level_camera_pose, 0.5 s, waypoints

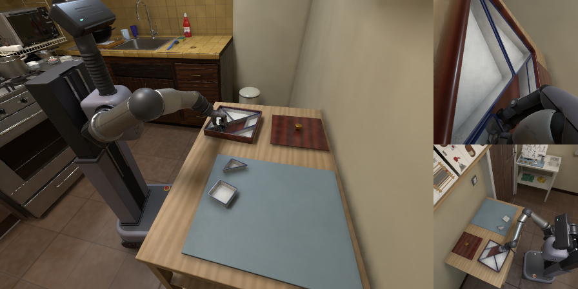R -7 552 742, 14 96 -23, 89 -3 45, 1, tips 13 32 104, 20 46 106, 5 46 105, -9 36 46. Base. Camera 577, -3 66 75, 100 5 0
R498638435514596477589497545001t500500500i500500500m500500500r500500500 B500500500

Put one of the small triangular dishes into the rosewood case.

R498638435514596477589497545016t500493500i500508500m500508500r500499504
